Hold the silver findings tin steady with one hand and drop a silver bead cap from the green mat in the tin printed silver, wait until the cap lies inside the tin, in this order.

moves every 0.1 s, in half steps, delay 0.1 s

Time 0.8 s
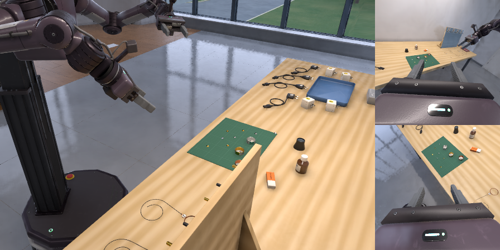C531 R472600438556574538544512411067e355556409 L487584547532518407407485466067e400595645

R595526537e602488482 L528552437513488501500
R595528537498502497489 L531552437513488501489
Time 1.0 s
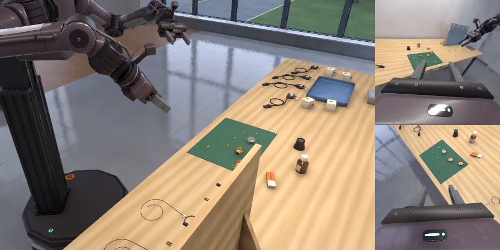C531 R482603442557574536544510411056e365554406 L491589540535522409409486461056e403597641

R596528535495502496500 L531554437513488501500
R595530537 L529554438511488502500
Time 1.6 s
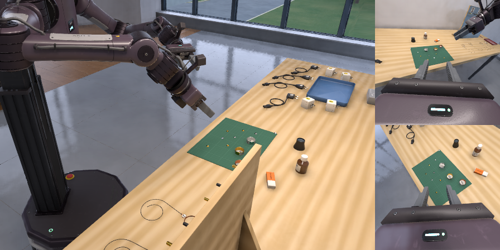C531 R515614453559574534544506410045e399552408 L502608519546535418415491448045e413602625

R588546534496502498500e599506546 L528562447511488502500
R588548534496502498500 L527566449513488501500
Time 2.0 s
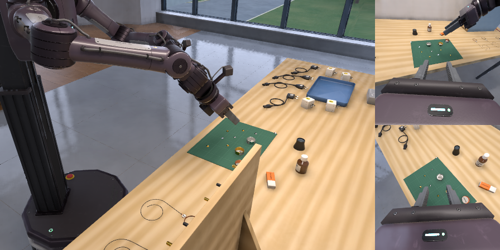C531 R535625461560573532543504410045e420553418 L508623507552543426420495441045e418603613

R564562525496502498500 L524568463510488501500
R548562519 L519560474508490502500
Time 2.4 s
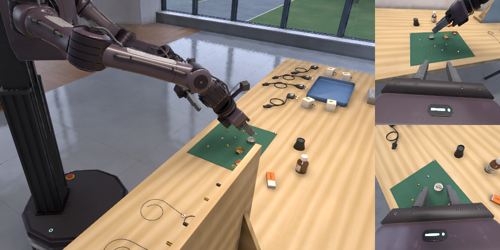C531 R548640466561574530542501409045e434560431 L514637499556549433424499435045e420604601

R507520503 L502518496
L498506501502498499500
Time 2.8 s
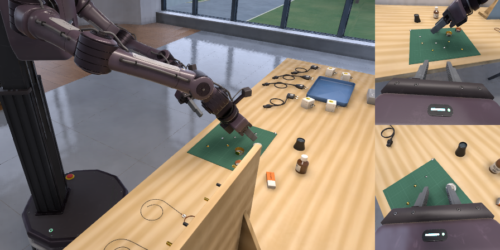C531 R550644466562573529542500409045e437563435 L515641498558550436426500433045e421604598

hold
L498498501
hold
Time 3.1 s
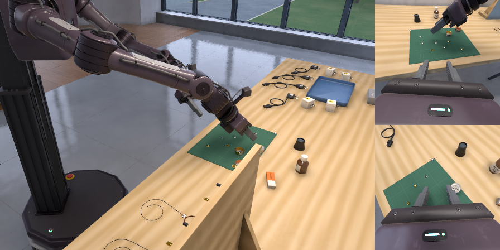C531 R550644466562573529542500409045e437563435 L515641498558550436426500433045e421604598

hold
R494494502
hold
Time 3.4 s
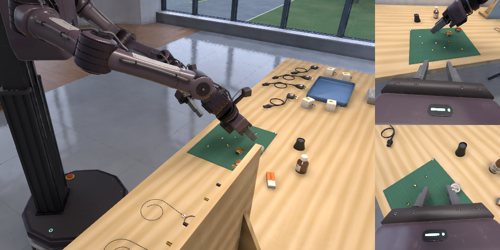C531 R550644466562573529542500409045e437563435 L515641498558550436426500433045e421604598

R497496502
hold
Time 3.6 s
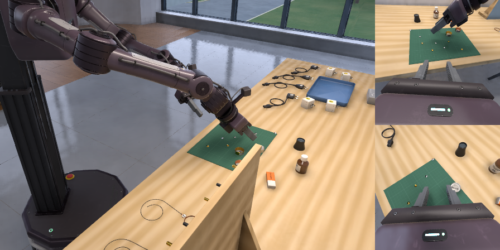C531 R550643466562573529542500409045e437563435 L515641498558550436426500433045e421604598

hold
R505490485
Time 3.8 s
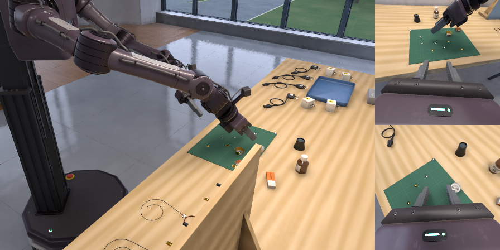C531 R550643466562573529542500409045e437563435 L515641498558550436426500433045e421604598

R514486467
R522498457
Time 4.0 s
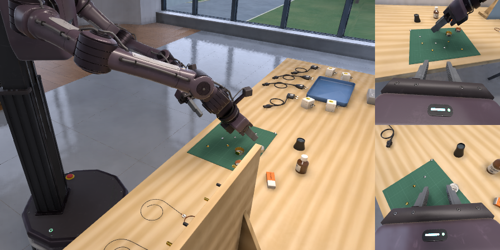C531 R551642464562573529542500409045e437563435 L515641498558550436426500433045e421604598

R527518457
R524528470
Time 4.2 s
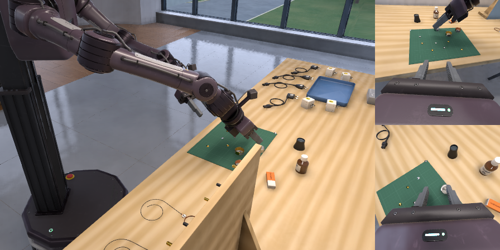C531 R554643459562573529542501409045e439563437 L515641498558550436426500433045e421604598

R517526489
R507520500
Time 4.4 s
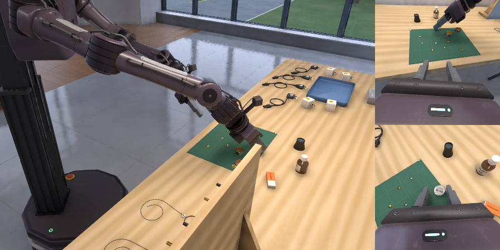C531 R557647456561573529543501410045e442566443 L515641498558550436426500433045e421604598

R501510502
R497504502
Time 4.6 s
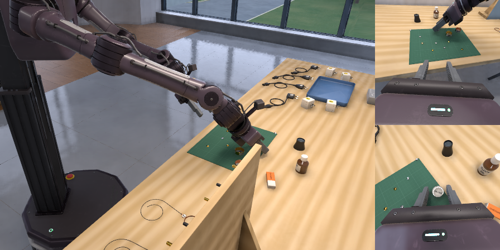C531 R559649456561573529543501410045e443569448 L515641498558550436426500433045e421604598

hold
hold
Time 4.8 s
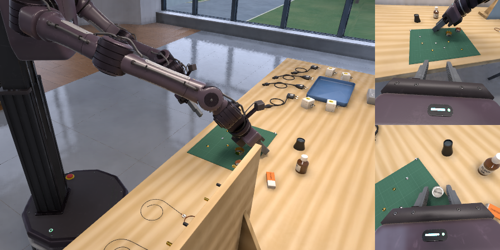C531 R559650456562573529543500409045e444570449 L515641498558550436426500433045e421604598

R494496502499500498481
hold
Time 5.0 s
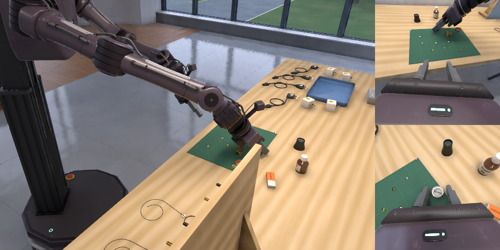C531 R559650456562573529542500409045e444570449 L515641498558550436426500433045e421604598

hold
hold
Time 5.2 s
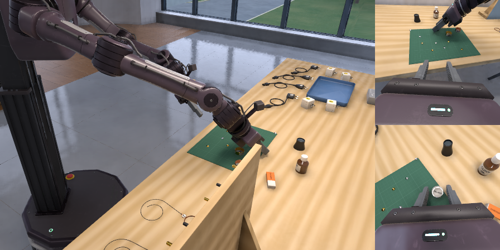C531 R559650456562573529543500410045e444570449 L515641498558550436426500433045e421604598

hold
hold
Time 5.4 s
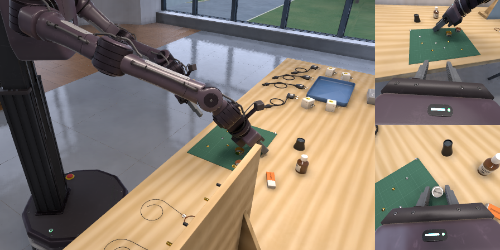C531 R559650456562573529543500410031e444570449 L515641498558550436426500433045e421604598

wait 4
R492496503
hold
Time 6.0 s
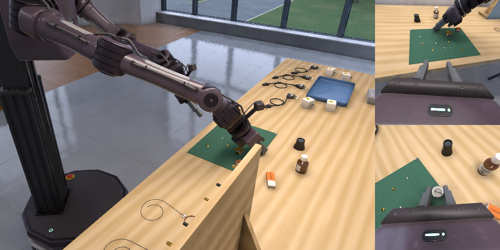C531 R559650456562573529543500409029e444570449 L515641498558550436426500433045e421604598

R492496503
hold
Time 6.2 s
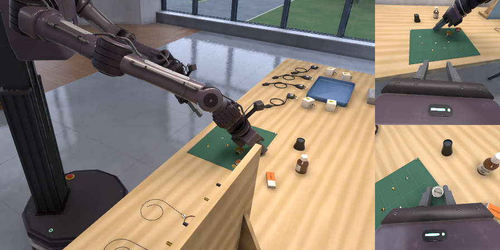C531 R559650456562573529542500409029e444570448 L515641498558550436426500433045e421604598

hold
R495482503
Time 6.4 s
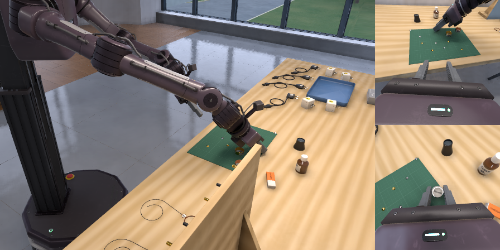C531 R558650456562573529542500409029e443570448 L515641498558550436426500433045e421604598

R492470505
R474464519500494500500
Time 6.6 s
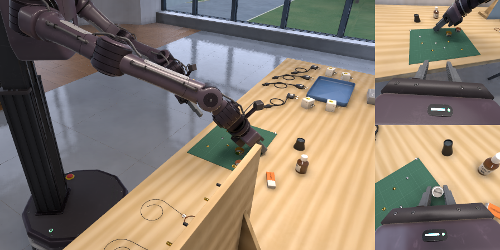C531 R559649456562573529543500410029e443569447 L515641498558550436426500433045e421604598

R455464541500486500500
R436470560500480500500
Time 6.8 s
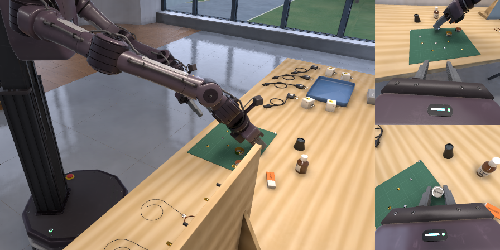C531 R557645458562573530544500410029e441566442 L515641498558550436426500433045e421604598

R423482573501478502500
R419494578501478502500
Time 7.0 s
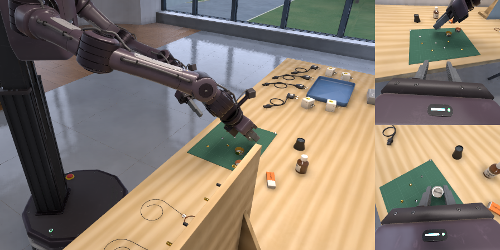C531 R550642464559573534550499414029e437562435 L515641498558550436426500433045e421604598

R421500577500476500500
R427508571500478500500
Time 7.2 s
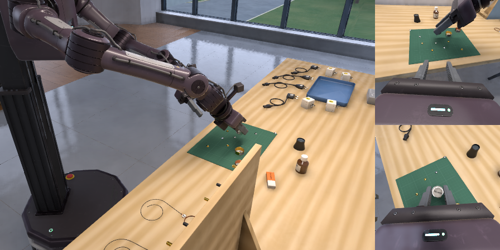C531 R541641472556573539557500418029e433561430 L515641498558550436426500433045e421604598

R436514563501480502500
R450520549500484500500
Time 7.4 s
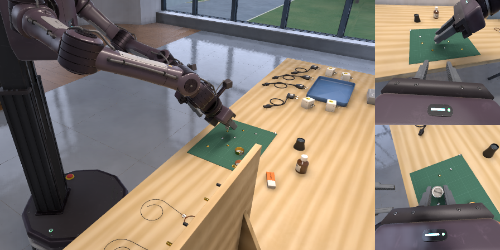C531 R533642480553573543564500423029e430560427 L515641498558550436426500433045e421604598

R467524533500488500500
R482524516
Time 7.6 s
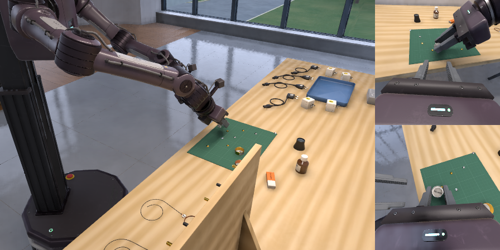C531 R528644485550573547569500427029e429561426 L515641498558550436426500433045e421604598

R493520504
R498514501
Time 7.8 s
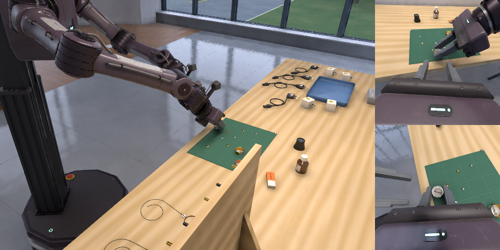C531 R526647487548573548571500429029e429562426 L515641498558550436426500433045e421604598

R497508502500500500516
hold
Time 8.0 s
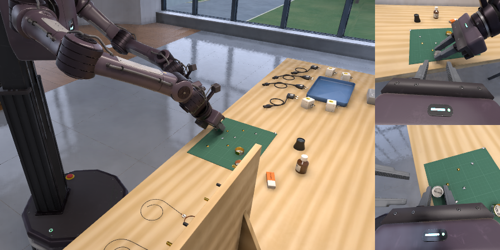C531 R526649487548573548571500429029e430563427 L515641498558550436426500433045e421604598

hold
hold
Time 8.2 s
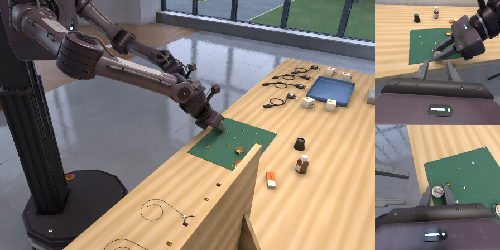C531 R526650487548573548571500429029e430563427 L515641498558550436426500433045e421604598

hold
hold
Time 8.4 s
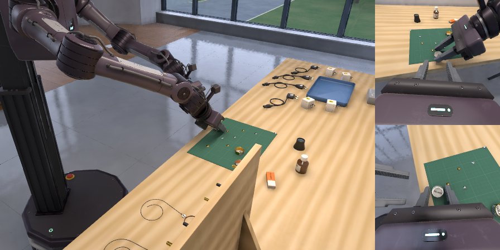C531 R526650487548573548571500429045e430563427 L515641498558550436426500433045e421604598

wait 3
R498498501
R501498502
hold
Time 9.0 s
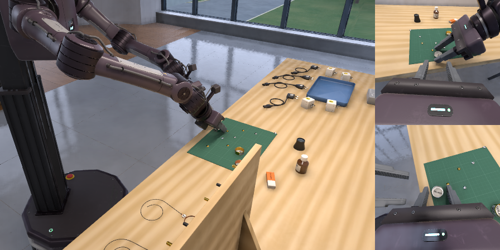C531 R526650487548573548571500429045e430563427 L515641498558550436426500433045e421604598

hold
hold
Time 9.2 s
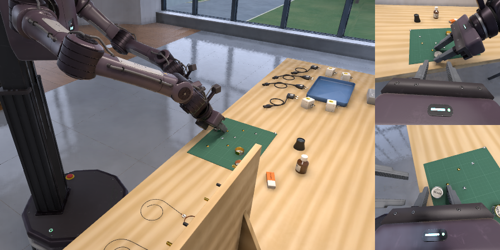C531 R526650487548573548571500429045e430563427 L515641498558550436426500433045e421604598

R497482499
R497468499498500501500
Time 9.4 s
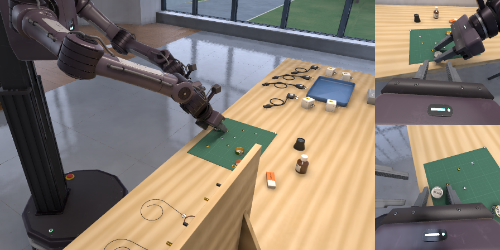C531 R526650487548573548571500429045e430563427 L515641498558550436426500433045e421604598

R498468494493500507500
R499478484485500514471e524472518 L498498501
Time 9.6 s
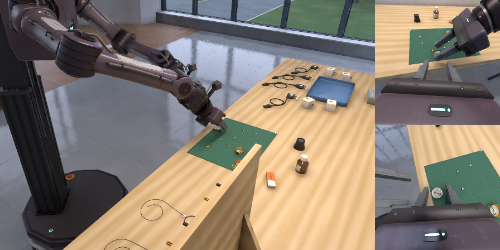C531 R526646487547574547571500429045e429562426 L515641498558550436426500433045e421604598

R500486474481500519500 L505500497
R501492468478500521500 L511502488
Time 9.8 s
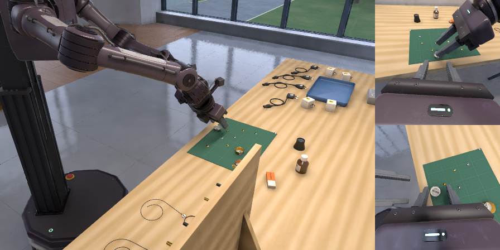C531 R527644484543580543571500429045e431559428 L515641497558550436426500433045e421604598

R502496463476500522500 L518502479
R501498461476500522500 L522504474
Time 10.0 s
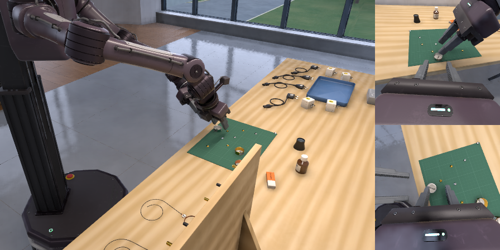C531 R527644480536586536571500429033e434556431 L517642496558550436426500433045e422604596

R500500467481500519500 L521504477
R498504475484500515500 L515504483
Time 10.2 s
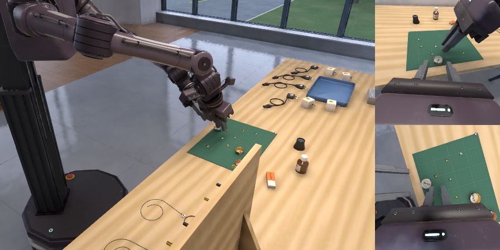C531 R527644476528592528571500429016e438553435 L520642492558550436426500433045e424602592

R496506483486500511500 L510500486
R497504492491500508500 L505500492
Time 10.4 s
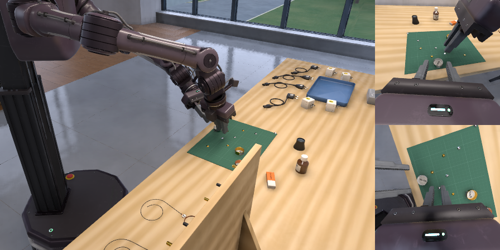C531 R528645473523594523571500429016e441552439 L522643490558550436426500433045e425600588

L502498499
hold
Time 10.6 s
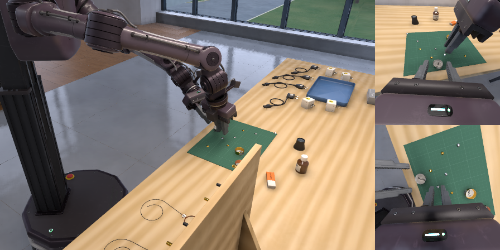C531 R528645472521596521571500429016e443552442 L522643490558550436426500433045e426599586

R496498500
hold
